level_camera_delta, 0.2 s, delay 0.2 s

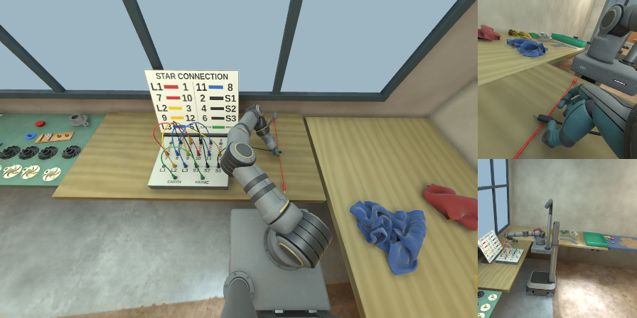R 188 635 457, 51 86 7, 14 0 -99, 16, tips 14 19 90, 14 60 91, 5 36 62. Base. Head 0 57. Camera 663, 0 84 54, 100 0 0

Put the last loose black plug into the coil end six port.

R503508504501499500500t500500500i500500500m500501499 B500500500 E499500
